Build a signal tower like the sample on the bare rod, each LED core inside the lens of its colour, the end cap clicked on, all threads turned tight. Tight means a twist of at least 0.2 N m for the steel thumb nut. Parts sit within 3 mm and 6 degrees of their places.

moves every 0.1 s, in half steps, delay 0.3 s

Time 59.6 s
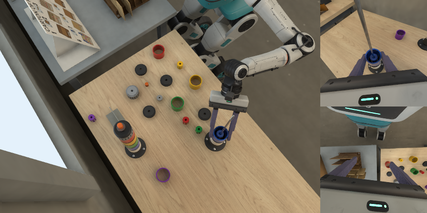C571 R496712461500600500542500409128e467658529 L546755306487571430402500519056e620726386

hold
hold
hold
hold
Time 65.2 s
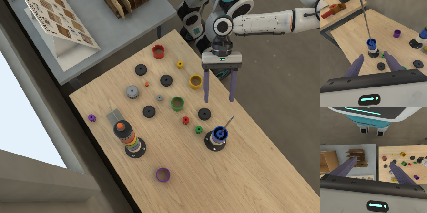C571 R496666461500600500542500409128e467612529 L543741337505570429400501495079e609666376

L477596512504482501500e401536484
L487580503502486502500e434536494
L496554497502492502500
L498530498502496500500
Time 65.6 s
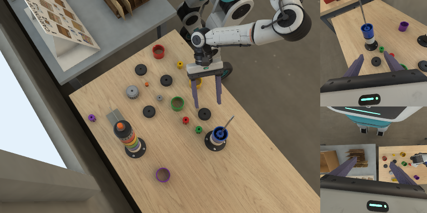C571 R496666461500600500542500409128e467612529 L537762340515570431402501479079e581666367

L500510498
L500502500
hold
hold
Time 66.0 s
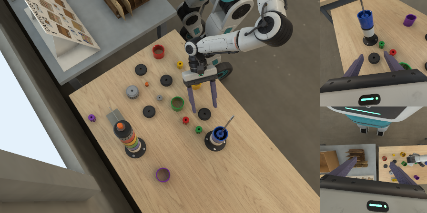C571 R496666461500600500542500409128e467612529 L536770340518571432403500474079e575670367

L504510493
L507524485
L508536483e497524504
L505542485
L504536491
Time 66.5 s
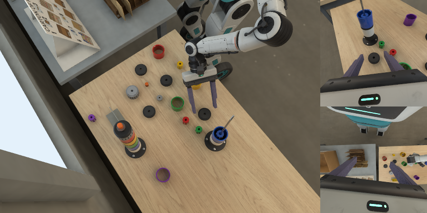C571 R496666461500600500542500409128e467612529 L537772339518571432403500475079e574671367

L500524498500502502473
L502514500
L500506500500500500500
hold
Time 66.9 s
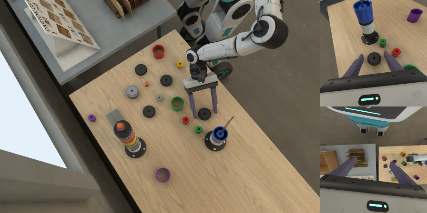C571 R496666461500600500542500409128e467612529 L538779336518571432403500475079e573675368

hold
hold
hold
hold
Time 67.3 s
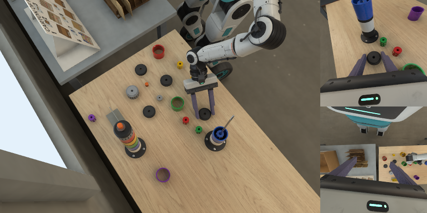C571 R496666461500600500542500409128e467612529 L538781336518571432403500475056e572676368

L500478500
L500454500
L501428496500504500500
L501408494500508500500
L500396490500510500500
L501396486498512500500
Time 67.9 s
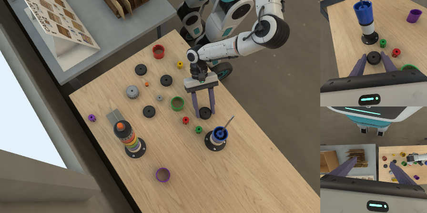C571 R496666461500600500542500409128e467612529 L538774336517571432403500476056e579671367

L501396484498514500500
L503396484498514500500
L503398484500512500500
L504398482500512498500
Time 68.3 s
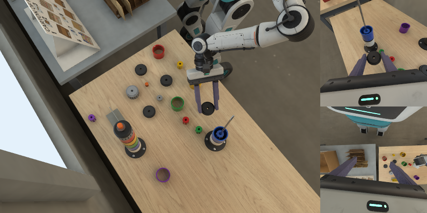C571 R496666461500600500542500409128e467612529 L538752334511571430401500484056e596664370

L502396482498514498500
L504398482498514500500e549506531
L506398481500514500500e542512525
L504398480500514500500e531508519
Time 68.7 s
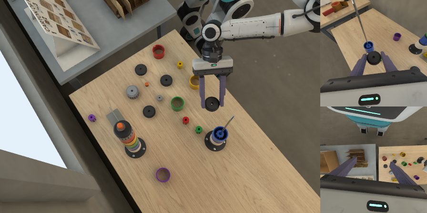C571 R496666461500600500542500409128e467612529 L538732331505571430400500493056e607662374

L507398477498514500500e520506514
L508400473498514500500e516510511
L514404464500512500500
L516416454500512500500
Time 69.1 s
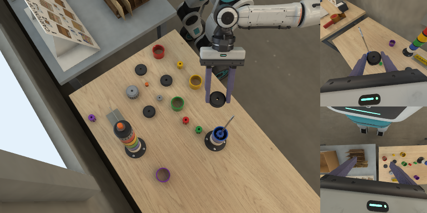C571 R496666461500600500542500409128e467613529 L539709327497571430400500504056e616663380

L522446441498510500500
L526476434498508500500
L522496445498506500500
L514504464498504500500
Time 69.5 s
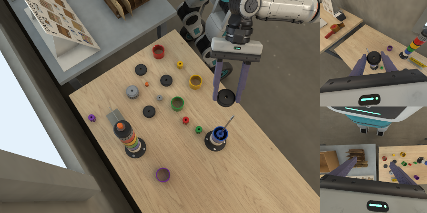C571 R496666461500600500542500409128e467612529 L542687317489571431401500515056e618665382

L506504483
hold
hold
hold
